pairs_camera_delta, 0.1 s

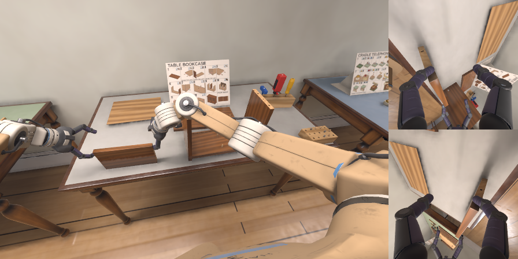R -179 27 674, -42 29 86, 19 95 -23, 80, tips 0 -49 146, 0 48 147. L -426 56 645, 28 18 94, -13 -96 23, 79, tips 0 48 146, 0 -47 147. Base. Head -24 44. Camera 640, 0 -72 -70

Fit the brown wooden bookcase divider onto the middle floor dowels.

R: position x=-9 y=-3 z=-1 rotation rx=-0.4 ry=-0.8 rz=+2.2 grip=-15 thumb thumb_x=+0 thumb_y=+0 thumb_z=+0 index index_x=+0 index_y=-4 index_z=+1 | L: position x=+10 y=-4 z=+7 rotation rx=+0.2 ry=+0.8 rz=-1.6 grip=-2 thumb thumb_x=+0 thumb_y=+0 thumb_z=+0 index index_x=+0 index_y=+1 index_z=+0 | head pan=+0.1 tilt=+0.0
